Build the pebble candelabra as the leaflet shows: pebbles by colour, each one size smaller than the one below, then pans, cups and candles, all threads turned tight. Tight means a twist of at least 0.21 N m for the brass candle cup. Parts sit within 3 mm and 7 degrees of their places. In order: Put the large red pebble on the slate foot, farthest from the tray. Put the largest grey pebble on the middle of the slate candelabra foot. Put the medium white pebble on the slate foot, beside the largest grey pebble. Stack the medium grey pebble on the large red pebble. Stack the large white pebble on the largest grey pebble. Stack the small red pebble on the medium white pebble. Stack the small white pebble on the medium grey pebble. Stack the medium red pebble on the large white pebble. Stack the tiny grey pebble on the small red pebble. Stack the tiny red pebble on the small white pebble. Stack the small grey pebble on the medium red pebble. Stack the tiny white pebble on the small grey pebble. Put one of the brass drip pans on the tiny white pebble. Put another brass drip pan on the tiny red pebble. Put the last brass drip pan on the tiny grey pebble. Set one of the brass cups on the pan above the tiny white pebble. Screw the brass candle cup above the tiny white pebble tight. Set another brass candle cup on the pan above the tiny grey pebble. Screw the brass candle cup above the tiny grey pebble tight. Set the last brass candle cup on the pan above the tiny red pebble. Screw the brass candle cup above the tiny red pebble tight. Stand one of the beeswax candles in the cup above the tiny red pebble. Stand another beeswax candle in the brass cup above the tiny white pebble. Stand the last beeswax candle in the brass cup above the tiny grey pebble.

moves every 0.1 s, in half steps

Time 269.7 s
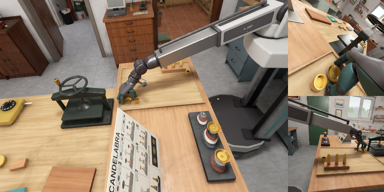C546 R455678412501600500407501464065t515508622i524587623m507588623r491532578l481532571e503622431

R498504502500498502500t500502500m500499500l501500500
R498504502500494502500t501507500i500497500m500496500r500499498l501500498
R498504502500492502500t501512499i500495500m500494499r500499496l502499496
R498502502500492502500t500501500i501500500m499500500r500500501l500500501
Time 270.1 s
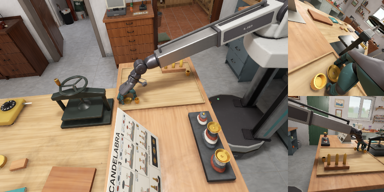C546 R455678412500600500408500460056t516512622i524584623m507583622r492531576l482531568e502622432

R498502502498492500500t499499500i500502500m500502500r500500502
R498502502498490500500t499496501
R498502502500490502500t498496500
R500500504500492502500t498495500
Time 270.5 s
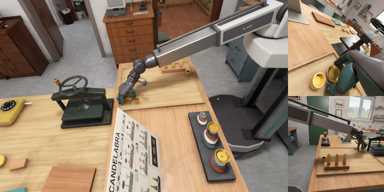C546 R454678411500600500411500454061t516510622i524586623m506586623r492531579l482532571e501622433

R500500504500492500500t497496500
R498500502500492500500t498497500
R498500502500492500500
R500500502500494500500
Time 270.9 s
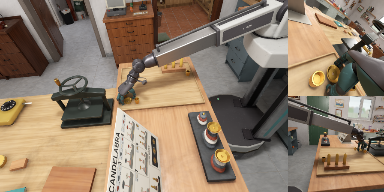C546 R454678412500600500414500449065t515507622i524586623m507586623r492531579l482532571e500622434

hold
Rt499500500
hold
Rt499501500
hold
Rt500502500
Rt500501500i500499500m500498500
Rt501504500i500496500m500495500
Rt501507500i500493500m500492500
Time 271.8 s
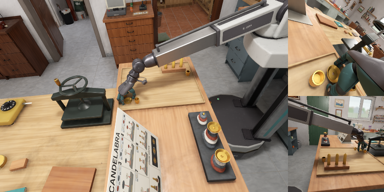C546 R454678412500600500414500449059t514509622i524584623m506583623r492531579l482532571e500622434

Rt501510500i500490500m500490500
Rt500510500i500491500m500495500
Rt500503500i500497500m500501500
Rt500501500m500498500r500500499
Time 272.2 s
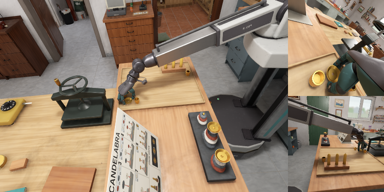C546 R454678411500600500414500449049t515514622i524578623m506579623r492531578l482532571e500622434

Rt501508499i499495500m500493499r500499497l501500498
Rt501515497i499491499m500489498r500499496l502499496
Rt501517497i499490499r500499496
R500496502t502520496i499488498m499487497r500499496l502500496
R500476502r500499496l502500496
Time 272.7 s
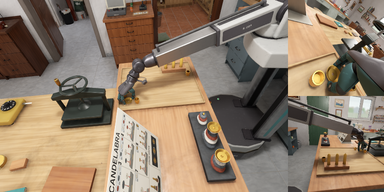C546 R454678412500600500414500449046t515514622i524576623m506576623r492530574l483531566e500622434

R502452500r500499496l501499496
R522434491498502500500t501520496m500489498r500499496l501499496
R547430478500506500500r500499496l500499496
R574448468500510500500r500499496
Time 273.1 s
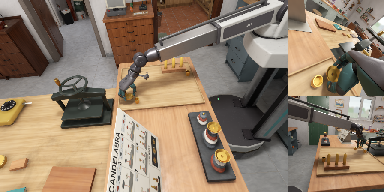C546 R459666409500600500413500451046t516514622i523575623m506575623r492529570l484530561e505611432

R590468458500512500500r500499496l500500498
R598478455500514500500
R598480455500514500500t500520496r500500497l501501499
R598480455500514500500
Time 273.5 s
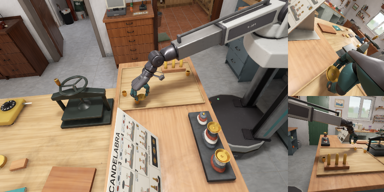C546 R479660400499600500408499460046t516514622i523575623m506575623r492528567l483530558e527606423

R598480455500514498500
R598480453498514498500r500500497l500501499
R596480455498514498500
R596480455500514498500
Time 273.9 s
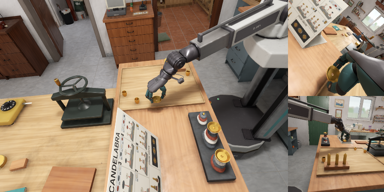C546 R501656390499600499405499470046t515514622i523575623m506575624r492528565l483531556e548602413

R596480455500512498500
R596480455500512500500
R596480455500514498500
R596480455500514498500
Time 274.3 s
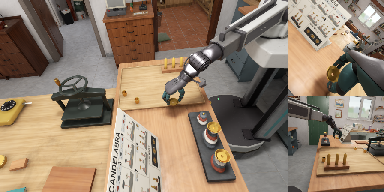C546 R521651380499600500402499480046t515514622i523575623m506575624r492528564l483531556e568598404

R596480455500514498500
R598480455500514498500
R596482455500514498500
R592488456500512498500
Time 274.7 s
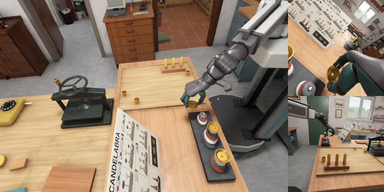C546 R543647370499600500400499490046t515514622i523575623m506575624r492528564l483531556e588595394

R582496460500512498500
R551514476
R520532491
R502530498
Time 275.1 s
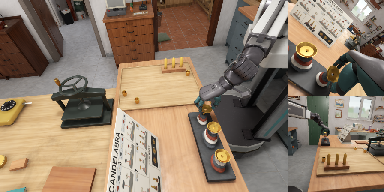C546 R555650364499600500400499496046t515514622i523575623m506575624r492528564l483531556e598597389

R498518500
R498506502
hold
hold
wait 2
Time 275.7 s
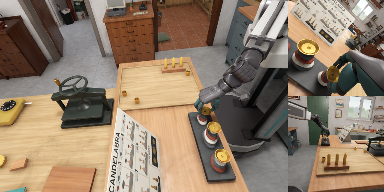C546 R555652364500600500400500496046t515514622i523575623m506575624r492528564l483531556e598598389

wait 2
R496506504
R494510506
R494512504
R496510502
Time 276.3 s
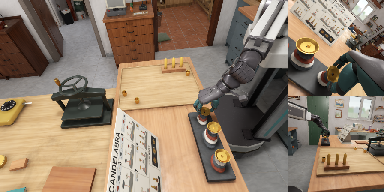C546 R554654365500600500400500496046t515514622i523575623m506575624r492528564l483531556e597600389

R498508502
R498506504
R496502504
hold
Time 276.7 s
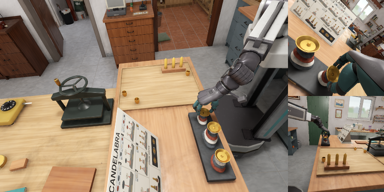C546 R554656365500600500400500496046t515514622i523575623m506575624r492528564l483531556e597601389

R496498500
R498498500
R500498500
R502500502
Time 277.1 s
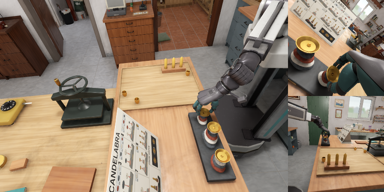C546 R554655364500600500400500496046t515514622i523575623m506575624r492528564l483531556e597601389

R502500504
R502498506
R498498506
Rt500521495i499490499m500489496r499501498
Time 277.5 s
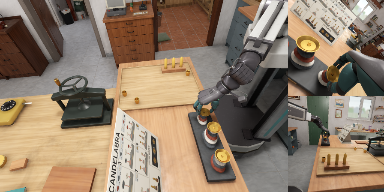C546 R554655365500600500400500496046t515514622i524575623m506575624r492528564l483531556e597601389

R496500502
hold
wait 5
R496500502
hold
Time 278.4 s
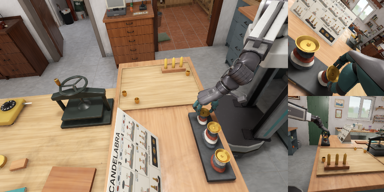C546 R554656365500600500400500496046t515514622i524575623m506575623r492529564l483531556e597601389

hold
hold
R498502502
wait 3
R498506504
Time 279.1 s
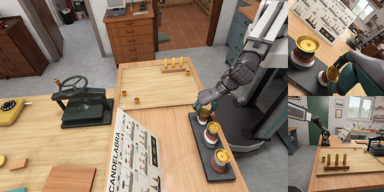C546 R554656365500600500400500496046t515514622i524575623m506575623r492529564l483531556e597601389

R498510502
R498508502
hold
hold
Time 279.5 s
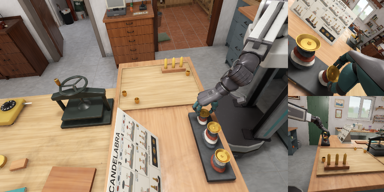C546 R554657365500600500400500496046t514514622i524575623m506575623r492529564l483531556e597602389

Rt500510499i499495500m500494499r500500499
Rt499500500i500501500m500501500r500500499l500500499
Rt500499500r499500500l499500500
Ri500501500m500501500r499500500l500500501
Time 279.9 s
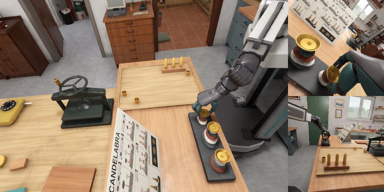C546 R554657365500600500400500496049t514513623i524576623m506576623r492528564l483531555e597603389

R498500502t501499500m500501500r500501500l501500500
Ri500501500m500502500r500500501l501500501
Rt500495500i500505500m500505500l501500502
Rt500494500i500510500m500509500r500500505l500500508
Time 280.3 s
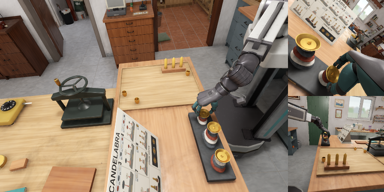C546 R553657365500600500400500496053t515511623i524578623m506579623r492528565l483531556e597603389

Rt500492500i500512500m500511500r500502509l500499508
Rt500493500i500510499m500510500l500500506
Rt501496499r500502506l500500505
Rt501500500l500500504
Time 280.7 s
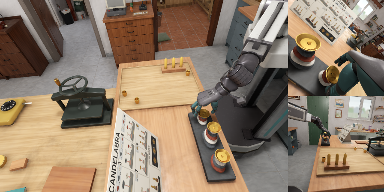C546 R554657365500600500400500496074t515502622i524591623m506591623r492530574l483531565e597603389

Rt500501500r500501503l500502506
Rt500501500
Rl500501502
R498498502l500500502
Rl500500501
hold
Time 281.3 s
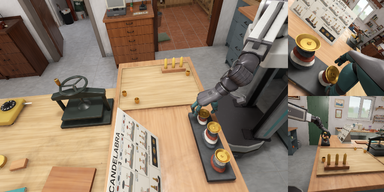C546 R553657365500600500400500496074t515503622i524592622m506592623r492532578l482532570e597603389

R498484504
R496460504
R475458517
R442478537
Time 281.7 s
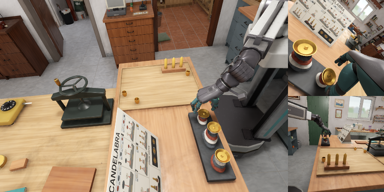C546 R552651366500600500400500496074t515503622i524592622m506592623r492532578l482532570e595598390

R415498554
R405508559500498500500
R405514559
R405514559500498502500
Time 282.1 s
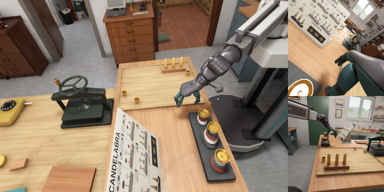C546 R533652377501600500400501495074t515503622i524592622m506592623r492532578l482532570e579599399

R405514559500498502500
R403516561
R405516561500498500500
R403516561
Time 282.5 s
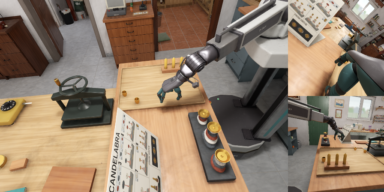C546 R513656389501600500400501493074t515503622i524592622m506592623r492532578l482532570e561601408

R403516561500498502500
R405516559
R405514561500498502500
R405514559
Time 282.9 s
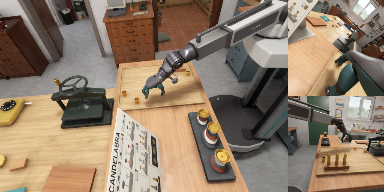C546 R493659402500600500400500491074t515503622i524592622m506592623r492532578l482532570e542605418

R407516558
R407516558500498502500
R421512550
R442508537
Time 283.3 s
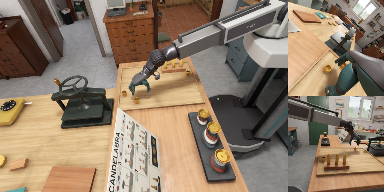C546 R474662413500600500401500490074t515503622i524592622m506592623r492532578l482532570e524608428

R463506526
R477502515
R488500509500500500500
hold
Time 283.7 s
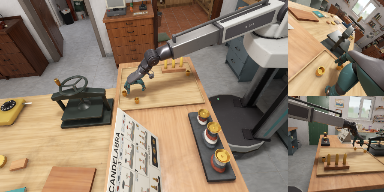C546 R468663417500600500400500490074t515503622i524592622m506592623r492532578l482532570e519608430

R500500502
hold
hold
hold
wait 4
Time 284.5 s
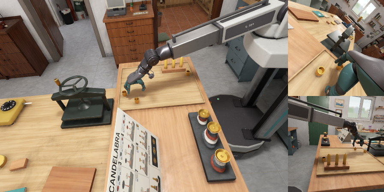C546 R468663417500600500400500490074t515503622i524592622m506592623r492532578l482532570e519609430

R503512474t500503500i500496501m500497500
R506526450t500507500i500493501m500493500
R504540454t500510500i500490501m500490500
R503546476t500510500i500490500m500489500
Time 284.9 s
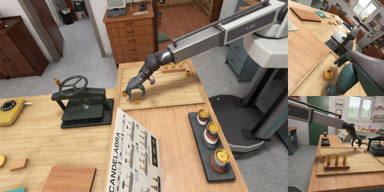C546 R469668409500600500400500490061t515509622i524585623m506585623r492532578l482532570e519613424

R502540492t500508500i500493500m500495500
R500524498t500505500i500500499m500496500
R500512500t500498500i500499500
R500504502t500499500
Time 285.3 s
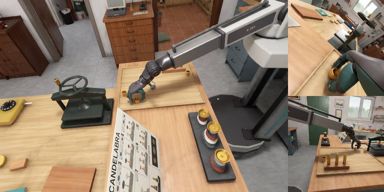C546 R469674408500600500400500490048t515516622i524580623m506578623r492532578l482532570e519618423

Rt500501500i500498500
Rt500503499i500498500m500497499
Rt500500499i500499500m500500499
Rt500501500i500499500m500499500
Ri500501500m500501501
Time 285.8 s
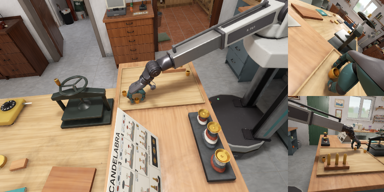C546 R469674408500600500400500490045t515517622i524577623m506577623r492532578l482532570e519618423

hold
Rt500499500i500497500m500499500
Rt500503500i500493500m500495500
Rt500506500i500490500m500491500
Rt500510500i500490500m500490500
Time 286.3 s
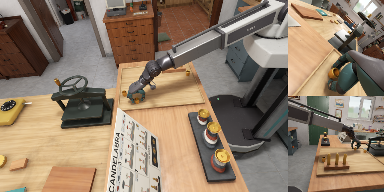C546 R469674408500600500400500490037t515520622i524571623m506572623r492532578l482532570e519618423

Rt500511500m500494500
Rt500510500i500495500m500494500
Rt500506498i499493499m500495498
Rt502519492i498486497m500488495r500499496l501500497
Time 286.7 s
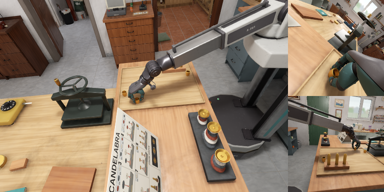C546 R469674408500600500400500490023t515527623i524565623m506566624r492532578l482532570e519618423

R500496502t504531485i497481494m499483492l501499496
R500476500500498500500t504530487i498485496m499486494r500499496l502499496
R502454494500496500500t503531487i498483495m499484494r500499496l502500496
R513448471500484500500t503530487m500483493r500499496l502500496
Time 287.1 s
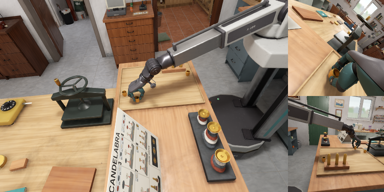C546 R470670407500600500401500489020t516528621i524562623m506564623r492530574l483531565e520614422

R525450445500470500500t503527489m500484494r500499496l501499496
R531454431500464500500t503523491i497488496m499487494r500499496l500499496
R531456429500462500500t502518494i497491498m499489496r500499496
R532458425498460500500t502514495i498493498m500491496r500499496l500500498
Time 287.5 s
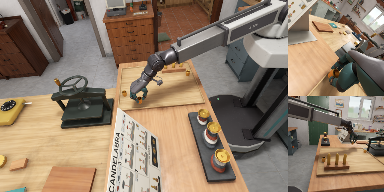C546 R476660394500600501406500465020t515528622i524562623m506564623r492529569l483530560e523606416

R532460427498460500500t501515495i498492498m500491497r500499496l500501498
R533460430498462500500t501515495m500492497r500500496
R535462432500462500500t502517495l500501499
R539464434500462498500t502520494i498490498m499490496r500500497
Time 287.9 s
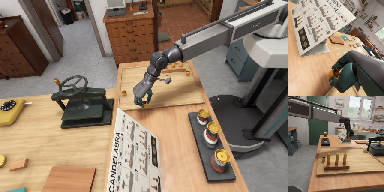C546 R483652378499600501420500440021t515527622i524562623m506564623r492529565l483531557e526599408

R545466434498460498500t503523492i498488497m499488495
R551470440498460500500l501500500
R555472443498462500500t502522492i498489497
R561474447498462498500t502520493i498491498m500489496
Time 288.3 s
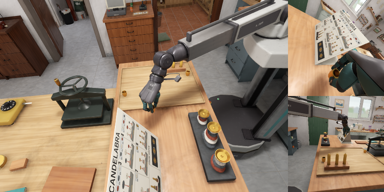C546 R494645365499600500440500420020t515527622i524561623m506564623r492528564l483531556e530593401

R567476449500462498500t502519494m500490496
R572478453500460498500t502518494i498492498r499501499
R574480456498460498500t502517494m500491496
R580482460498462500500t502516495i498493498m500492497
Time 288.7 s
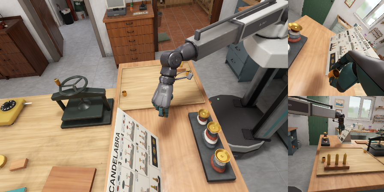C546 R507641355499600500462500408020t515527622i524561623m506564623r492529564l483531556e537589395

R586486462500462500500
R592488464500462498500t502519494
R594490467500460498500i499492498m500491496
R596492469500460498500t503520493
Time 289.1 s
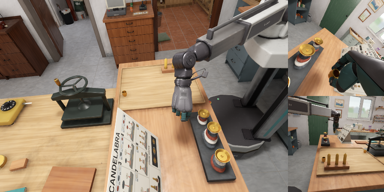C546 R528638346499600500493500400021t515527622i524561623m506564623r492529564l483531556e547587389

R596492469500462498500
R594490471500462498500
R589490472500464498500
R569498477498472498500
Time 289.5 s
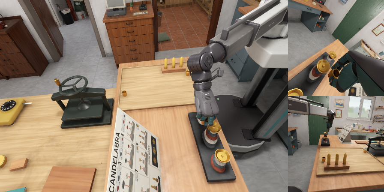C546 R548636339499600500520501402020t516527622i525561623m506564623r492529564l483531556e558585382

R547504484498474498500i498490497m499490496
R522504493500450498500
R504500498502420498500t502520493
R496498500502404498500t502525491i497488497m500487495
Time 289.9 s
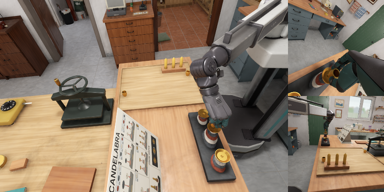C546 R555637337499600500554501416020t516527622i525561622m506564623r492529564l483531556e556586375

R496498500500398498500t503528489i497486496m500485494
R496500500500400498500
R496500498502404498500t503525490m499486494
R496498500502426500500t502522492i497488497m499487495
